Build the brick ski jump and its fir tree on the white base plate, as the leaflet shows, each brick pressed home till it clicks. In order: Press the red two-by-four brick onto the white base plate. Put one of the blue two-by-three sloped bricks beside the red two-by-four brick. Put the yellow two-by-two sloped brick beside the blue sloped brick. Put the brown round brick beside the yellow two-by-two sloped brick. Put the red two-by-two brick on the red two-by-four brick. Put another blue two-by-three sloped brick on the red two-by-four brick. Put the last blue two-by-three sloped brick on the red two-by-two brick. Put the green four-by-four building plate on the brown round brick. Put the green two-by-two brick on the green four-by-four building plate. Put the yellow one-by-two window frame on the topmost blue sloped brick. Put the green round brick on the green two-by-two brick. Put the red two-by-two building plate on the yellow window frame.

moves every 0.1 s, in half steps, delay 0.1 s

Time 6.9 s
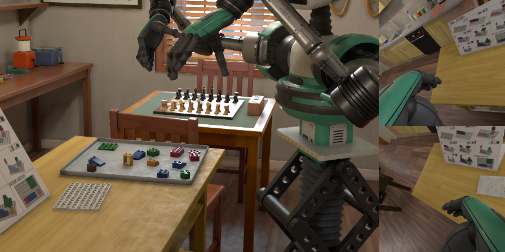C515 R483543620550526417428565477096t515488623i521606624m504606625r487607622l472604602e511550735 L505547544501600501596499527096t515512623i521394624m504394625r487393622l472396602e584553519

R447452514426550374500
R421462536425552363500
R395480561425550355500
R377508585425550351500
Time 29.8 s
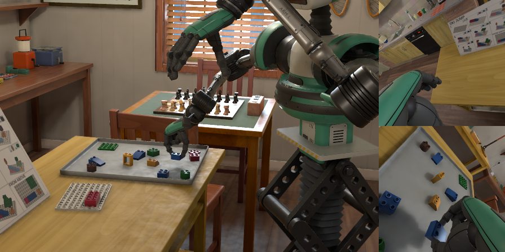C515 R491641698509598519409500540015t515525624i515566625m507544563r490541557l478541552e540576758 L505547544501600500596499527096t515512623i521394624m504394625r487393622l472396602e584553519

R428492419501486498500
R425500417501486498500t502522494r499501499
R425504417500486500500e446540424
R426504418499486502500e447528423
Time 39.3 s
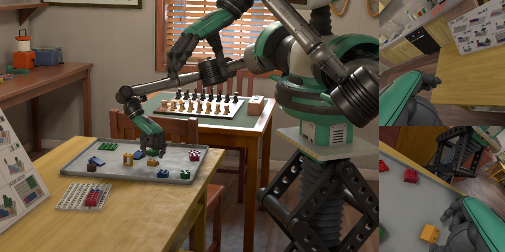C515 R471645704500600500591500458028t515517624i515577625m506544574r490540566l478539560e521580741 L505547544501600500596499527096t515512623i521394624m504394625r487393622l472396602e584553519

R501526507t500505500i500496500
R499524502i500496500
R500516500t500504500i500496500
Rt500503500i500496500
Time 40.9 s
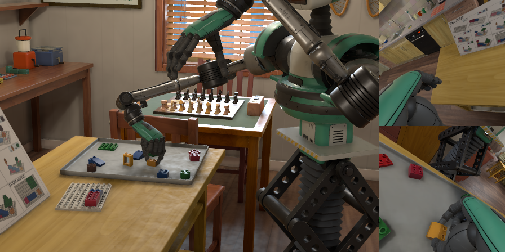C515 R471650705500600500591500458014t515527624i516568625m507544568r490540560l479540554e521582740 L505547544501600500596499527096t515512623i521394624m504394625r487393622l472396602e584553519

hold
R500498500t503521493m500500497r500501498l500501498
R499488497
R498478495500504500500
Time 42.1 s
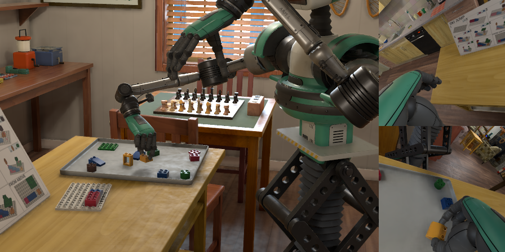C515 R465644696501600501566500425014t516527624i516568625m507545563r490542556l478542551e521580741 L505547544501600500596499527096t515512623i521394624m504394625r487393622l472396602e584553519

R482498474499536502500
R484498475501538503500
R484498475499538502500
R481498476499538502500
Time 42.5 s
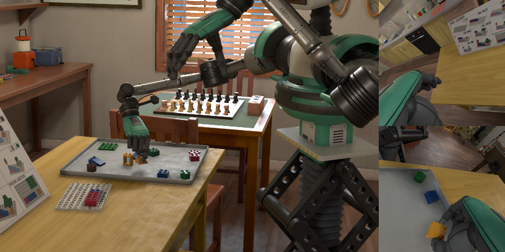C515 R461643690500600500539500408014t516527624i516568625m507545563r490542556l478542551e523581742 L504547544501600500596499527096t515512623i521394624m504394625r487393622l472396602e584553519

R482498474500538500500
R482498474500538500500
R482498474499536502500e507496508
R482498474499536502500e506492510
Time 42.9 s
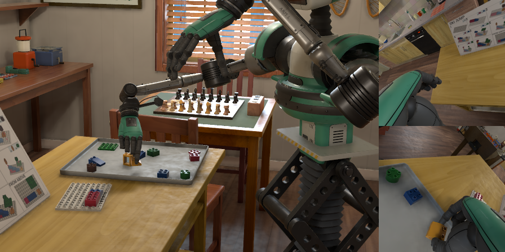C515 R458643685500600500516500401014t516527624i516568625m507545563r490542556l478542551e524581743 L504547544501600500596499527096t515512623i521394624m504394625r487393622l472396602e584553519

R484496475499538502500
R484498475499538502500
R483498472500536500500
R483498472500536500500
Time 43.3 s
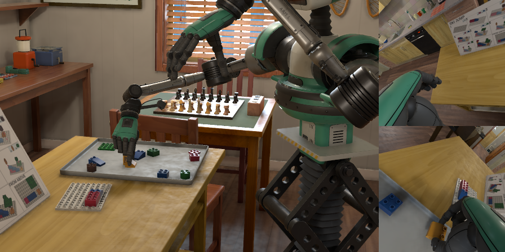C515 R454643679500600500488500401014t516527624i516568625m507545563r490542556l478542551e525580745 L505547544501600500596499527096t515512623i521394624m504394625r487393622l472396602e584554519

R483498472499538502500
R482498474499538502500
R482498474500538500500
R482498474500538500500
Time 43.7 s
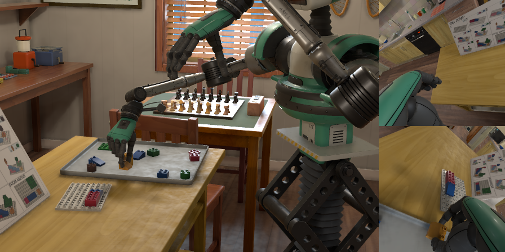C515 R450643673500600501458501409014t516527624i516568625m507545563r490542556l478542551e525581744 L505547544501600500596499527096t515512623i521394624m504394625r487393622l472396602e583554519

R483498472500538500500
R483498472499538502500
R483498472499538502500
R483498472500538500500
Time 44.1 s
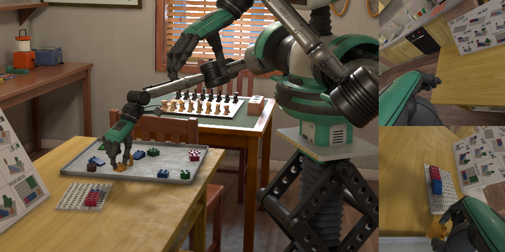C515 R447643668500600501437500422014t516527624i516568625m507545563r490542556l478542551e523581743 L504547544501600500596499527096t515512623i521394624m504394625r487393622l472396602e584554519

R482498474500538500500
R482498474500536500500
R484498475500536500500e486506476
R483498472500538500500
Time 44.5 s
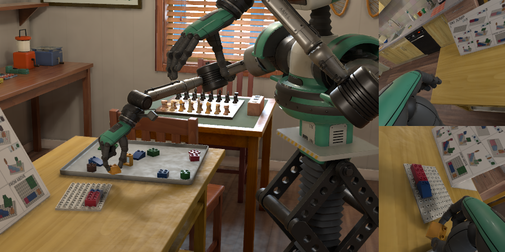C515 R443642662500600501419501442014t516527624i516568625m507545563r490542556l478542551e521583738 L504547544501600500596499527096t515512623i521394624m504394625r487393622l472396602e583554519

R485498473500538500500
R484498475502538501500
R482498474502538501500
R483498472500538500500
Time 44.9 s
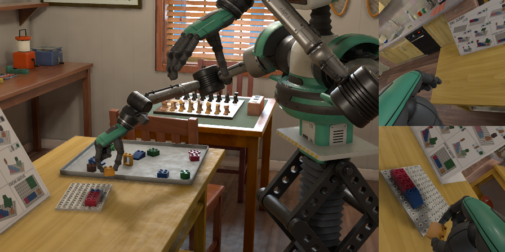C515 R439642657500600501406501466014t516527624i516568625m507545563r490542556l478542551e517586731 L505547544501600500596499527096t515512623i521394624m504394625r487393622l472396602e584553519

R483498472500538500500
R482500474500538500500
R484506475500534500500
R488512477502530501500
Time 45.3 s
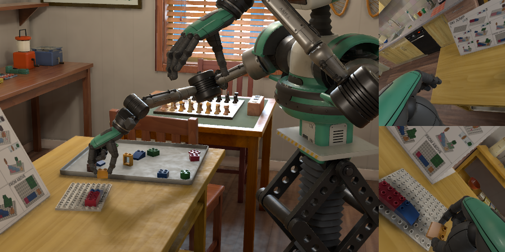C515 R436642651501600501400501494014t516527624i516568625m507545563r490542556l478542551e514589721 L505547544501600500596499527096t515512623i521394624m504394625r487393622l472396602e584553519

R493518484502520501500
R495520493502510501500
R498514499
hold
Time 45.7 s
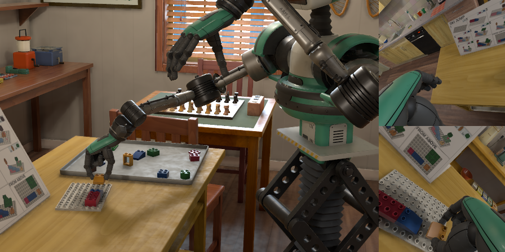C515 R434646648501600502400501507014t516527624i516568625m507545563r490542556l478542551e512591713 L504547544501600500596499527096t515512623i521394624m504394625r487393622l472396602e584553519

hold
hold
R502506501500498500500
R503512502502496501500
R503514502
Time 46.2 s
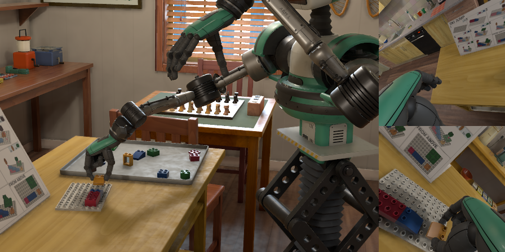C515 R434646648501600502400500506014t516527624i516568625m507545563r490542556l478542551e513591713 L505547544501600500596499527096t515512623i521394624m504394625r487393622l472396602e584553519

R502512501
hold
R500502500
hold
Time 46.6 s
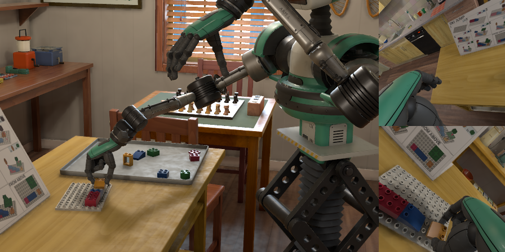C515 R434649648500600502400500505014t516527624i516568625m507545563r490542556l478542551e513592713 L505547544501600500596499527096t515512623i521394624m504394625r487393622l472396602e584553519

hold
R500506500t503529490i504471489
R500510500t504531488i505469487r500501500
R500516500503500499500
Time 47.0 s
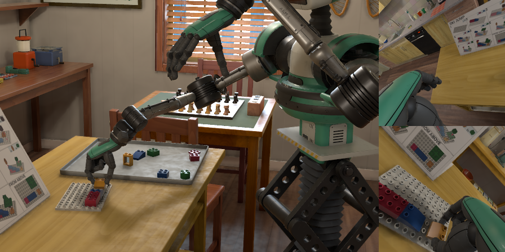C515 R434649648500600502400500505014t515527624i515567625m507545563r490542556l478542551e513592713 L505547544501600500596499527096t515512623i521394624m504394625r487393622l472396602e584553519

R500520500
R500524500505500498500
R502524501505500498500
R502524501
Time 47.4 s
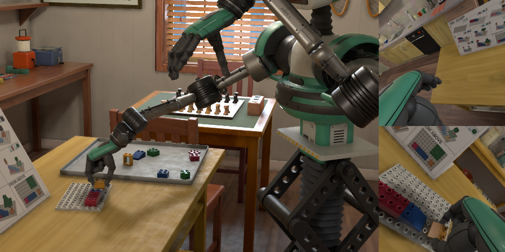C515 R434650648500600505400499504014t515527624i515567624m507545563r490543556l478542551e513592711 L505546544501600500596499527096t515512623i521394624m504394625r487393622l472396602e584553519

Rt504532488
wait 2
R502518501t502517495i503484495
R502514501t501500500i500499500
R501510503t500499500i500501500e498494503
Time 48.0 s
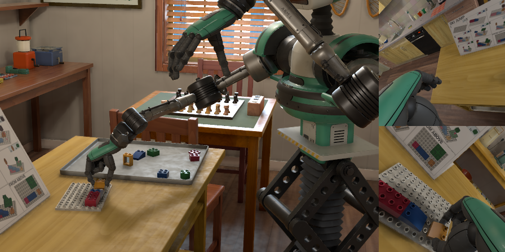C515 R434650648500600505400499505014t515527624i515568624m507545563r490543556l478542551e513593711 L505547544501600500596499527096t515512623i521394624m504394625r487393622l472396602e584553519

R501504503t500498500i500501500
R502498501t500498500i500501500
R500494500t500499500
R500484500t500492500i500507500m500499503r500499502l500499501
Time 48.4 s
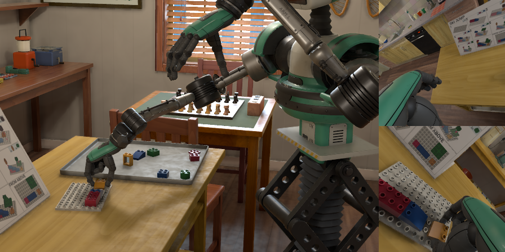C515 R434651648501600506400500505018t515524624i515570625m507545563r490543556l478542551e512592711 L504547544501600501596499527096t515512623i521394624m504394625r487393622l472396602e584553519

R500474500i500508500m500499507r500500504l500499503
R500458500i500505500m500498507r500499504
R498448508m500500506r500497504l501499506
R489452537497508501500t500499501m500500505r500498504
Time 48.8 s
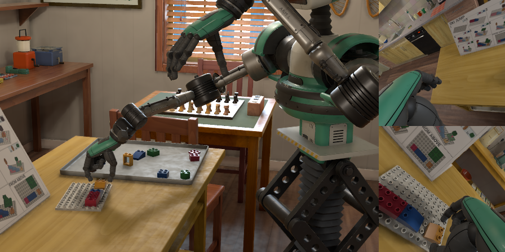C515 R434645648500600506400500504028t515517624i514577625m507543569r490542560l478541554e512590712 L504547544501600500596499527096t515512623i521394624m504394625r487393622l472396602e584553519

R478464568497516501500r500499505l500500503
R472484592497522501500l500500502
R469504602496524500500
R467514605496524500500e510490540
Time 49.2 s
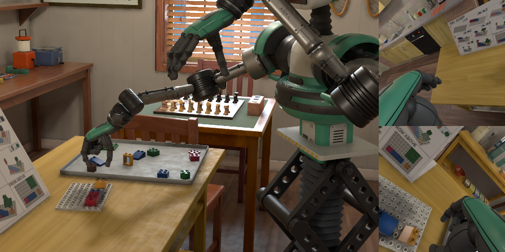C515 R430638661500600504401500514029t515516625i514577625m507543574r490540565l478540558e513587719 L505547544501600501596499527096t515512623i521394624m504394625r487393622l472396602e584553519

R469514602497524501500
R472514592497522501500
R476514576496518503500
R486516550499512502500
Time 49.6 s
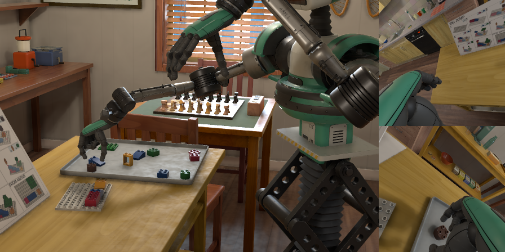C515 R423641682501600501405500531029t515516625i514577625m507543574r490540566l478540559e515586726 L504547544501600500596499527096t515512623i521394624m504394625r487393622l472396602e584554519

R494516524499506502500
R498512508500502500500
hold
hold
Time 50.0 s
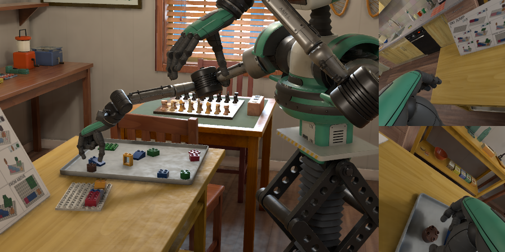C515 R421644689500600500407500537029t515516625i514577625m507543574r490540566l478540559e516587727 L505547544501600500596499527096t515512623i521394624m504394625r487393622l472396602e584553519

hold
R502504497
R501510494
R501520494
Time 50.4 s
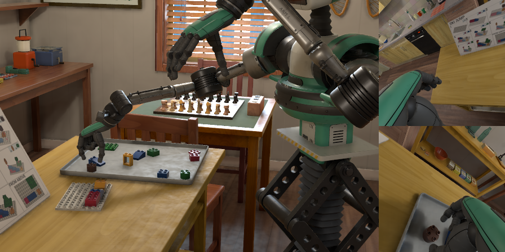C515 R421645688500600500407500537029t515516625i514577625m507543574r490540566l478540559e515587727 L505547544501600500596499527096t515512623i521394624m504394625r487393622l472396602e584553519

R500526496t500503500i500498501
R501522498t500506500i500496501
R500514500i500495500
Rt500505500i500494500
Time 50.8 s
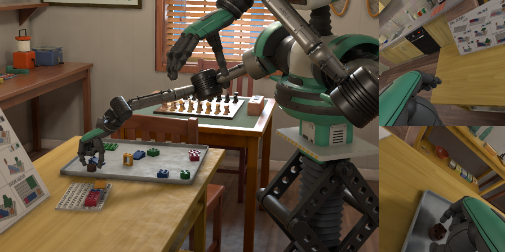C515 R421650687500600500407500537022t515521625i515574626m507543574r490540566l478540559e516589725 L504547544501600500596499527096t515512623i521394624m504394625r487393622l472396602e584553519

R500502500t500505500i500494500
Rt500505500i500495500
Rt500505500i500494500
Rt500504499i501495499
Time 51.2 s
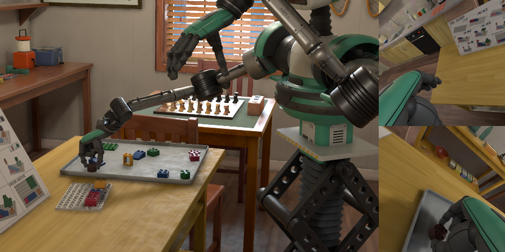C515 R421650687500600500407500537016t515525625i514569626m507543574r490540566l478540559e516589725 L505547544501600500596499527096t515512623i521394624m504394625r487393622l472396602e584553519

Rt501513496i502486496m500500498r500500498l501500498
Rt502521493i504479493m500500497r500500497
Rt502524492i503478492m500500497r500500497l501500497
R500498500i503478493m500500497r500500497
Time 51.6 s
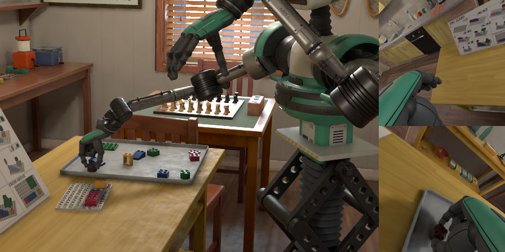C515 R421650687500600500407500537014t515527624i515567625m507543571r490540563l479540557e516589725 L504547544501600500596499527096t515512623i521394624m504394625r487393622l472396602e584553519

R500488500m500500497r500500497l501500498
R499474497500498500500m500500497r500500497l500500498
R499458486500494500500i504477492m500500497r500501497l500500498
R499450470500488500500
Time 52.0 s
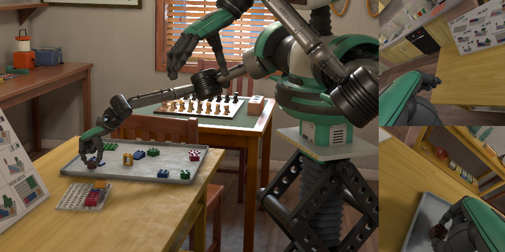C515 R421647687500600500407500536013t515527624i515567625m507543568r490540560l479540555e516588726 L504547544501600500596499527096t515512623i521394624m504394625r487393622l472396602e584553519

R496464441500478500500m500500497r500501497l500501498e485486485
R493484414501468498500
R491500401501464498500
R491508401501462498500t503522493m500501498r500501499l500501499
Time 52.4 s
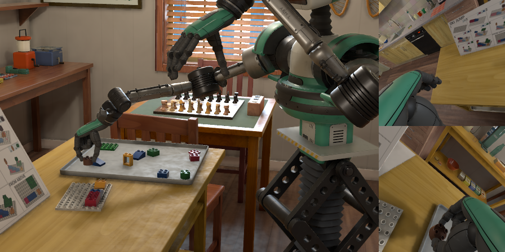C515 R420640673501600501402501518013t515527624i515567625m507543564r490541557l478541552e513586722 L505547544501600500596499527096t515512623i521394624m504394625r487393622l472396602e584553519

R491510401502462501500
R492508404500464500500
R495510415500468500500m500501500r500502499l500500499
R495510431500474500500
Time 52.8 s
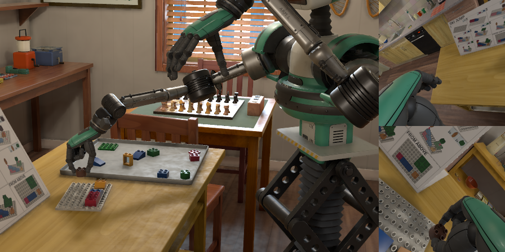C515 R418642652501600502400501491014t515527624i515567625m507544563r490542556l478542551e509586709 L504547544501600500596499527096t515512623i521394624m504394625r487393622l472396602e584553519

R496514457500484500500
R497516480499492502500
R500510496
hold
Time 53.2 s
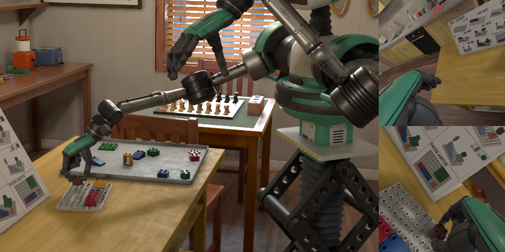C515 R418646644501600502402501480014t515527624i515567625m507545563r490544556l478541551e508586701 L504547544501600500596499527096t515512623i521394624m504394625r487393622l472396602e584553519

hold
R500500500
hold
hold
